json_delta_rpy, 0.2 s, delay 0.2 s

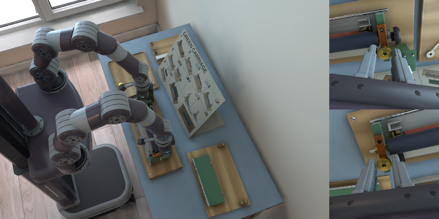R 415 -235 109, 0 0 -100, 5 100 0, 31. L 415 34 117, -1 1 -100, 33 94 0, 31. Base. Camera 266 -747 1474, 14 45 -88, 94 -34 -2

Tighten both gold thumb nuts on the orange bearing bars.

{"right": {"position": {"x": -0.1, "y": -0.2, "z": 0.0}, "rotation": {"roll": 0.1, "pitch": 0.0, "yaw": 25.4}}, "left": {"rotation": {"roll": 0.4, "pitch": -0.3, "yaw": 26.0}}}
